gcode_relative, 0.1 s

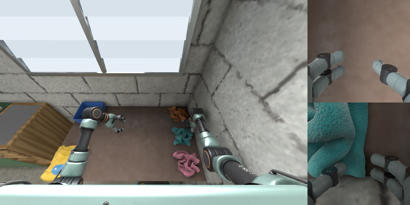R 526 -308 39, 0 -6 -100, 100 0 0, 34, tips 0 -26 146, 12 25 147, -12 25 146. L 466 219 204, 17 -42 -89, -98 -4 -17, 40, tips 0 29 146, 12 -28 147, -12 -28 147. Base. Head 0 50. Camera 131 0 858, 64 0 -77, 0 -100 0

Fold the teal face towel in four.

T1 G91 G1 X0.9 Y0.0 Z0.2 A0.0 B-0.4 C0.0 S34.1
